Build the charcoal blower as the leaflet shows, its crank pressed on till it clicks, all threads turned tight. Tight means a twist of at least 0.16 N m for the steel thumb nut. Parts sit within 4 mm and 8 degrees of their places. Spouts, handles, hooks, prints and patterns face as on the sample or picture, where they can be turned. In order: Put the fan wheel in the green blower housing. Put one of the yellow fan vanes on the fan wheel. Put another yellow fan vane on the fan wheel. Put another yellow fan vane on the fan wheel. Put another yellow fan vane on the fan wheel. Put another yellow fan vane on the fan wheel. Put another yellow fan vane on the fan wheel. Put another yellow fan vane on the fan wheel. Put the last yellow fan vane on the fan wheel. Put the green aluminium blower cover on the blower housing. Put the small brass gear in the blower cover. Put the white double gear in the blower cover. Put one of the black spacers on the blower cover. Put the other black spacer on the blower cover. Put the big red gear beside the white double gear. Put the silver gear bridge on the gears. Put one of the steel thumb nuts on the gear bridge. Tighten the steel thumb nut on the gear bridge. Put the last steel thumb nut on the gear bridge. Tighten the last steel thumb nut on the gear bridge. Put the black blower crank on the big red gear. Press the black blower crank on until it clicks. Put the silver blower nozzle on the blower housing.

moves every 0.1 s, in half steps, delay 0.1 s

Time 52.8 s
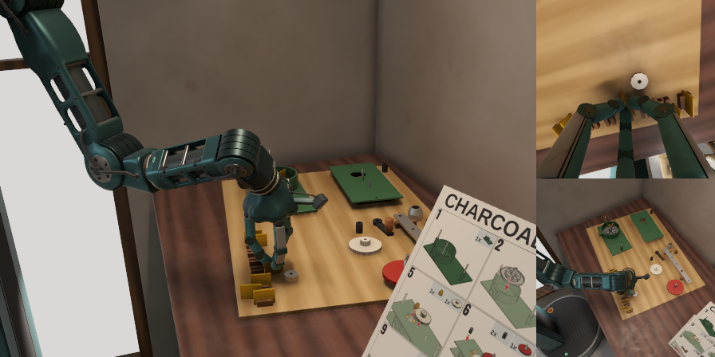C521 R495630480500600500436500423003t500491653i511506653m493504653e425583494

R500474500t500518490i476486484m519489485
R500466502
R500456508500498500500
R501452518500492500500
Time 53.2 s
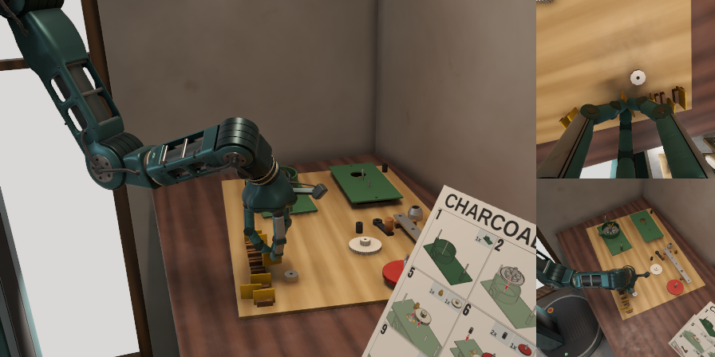C521 R495623480501600500437500422000t500494652i509505653m494503652e426582494

R500454535500484500500
R501460551500478498500
R503468574500468498500
R502478590498460498500
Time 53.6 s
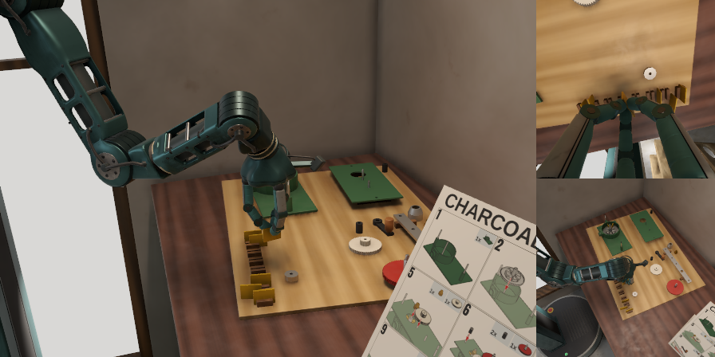C521 R495615491502600500450501414000t500494652i509505653m494503652e428582496

R503488604499454496500
R504494611501452496500
R503494615501450496500
R503494616501448494500
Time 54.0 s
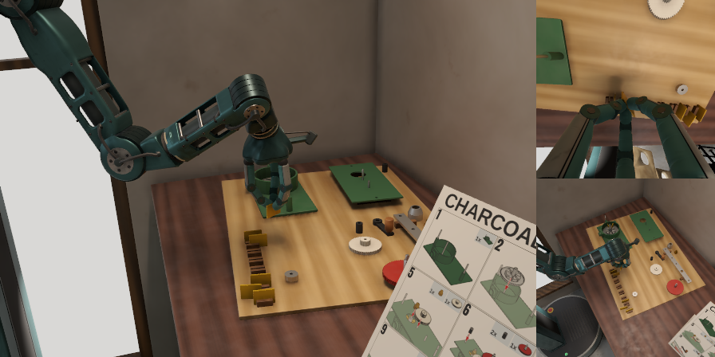C521 R496613513505600500482501402000t500494652i509505653m494503652e431582504

R503496615501450494500
R503496615501450494500
R503494615501450496500
R503494615501452496500
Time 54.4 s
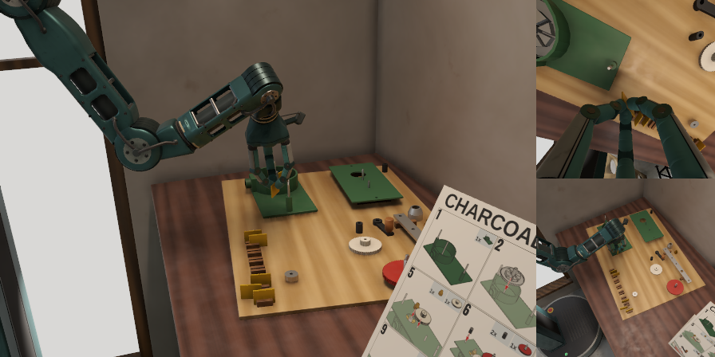C521 R497611538509600502519500402000t500494652i509505653m494503652e435579513

R503494615500454498500
R503496613500454500500
R505498605497458504500
R504504596497464506500
